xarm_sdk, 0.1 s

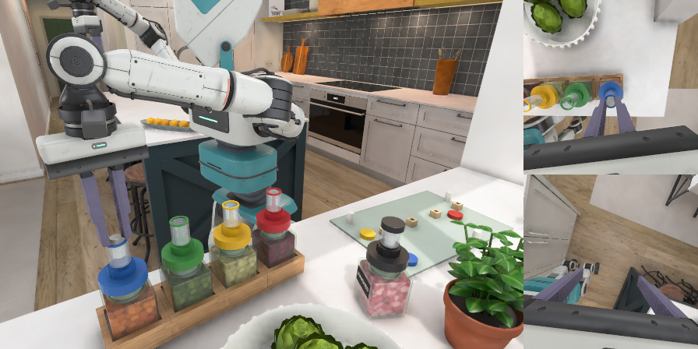R 342 -376 409, 0 0 -100, 0 -100 0, 128. L 571 360 220, 0 -1 -100, 100 -5 0, 22. Base. Camera 686 829 500, -62 -68 -39, -73 68 0
right.set_servo_cartesian([341.7, -376.4, 408.7, -180.0, 0.0, 0.0])
right.set_gripper_position(850)
left.set_servo_cartesian([571.4, 360.1, 220.5, -180.0, 0.3, 87.2])
left.set_gripper_position(143)
base.move(0.0, 0.0, 0.0)

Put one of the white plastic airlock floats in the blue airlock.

left.set_servo_cartesian([571.4, 360.3, 220.1, -180.0, 0.3, 87.2])
left.set_gripper_position(189)
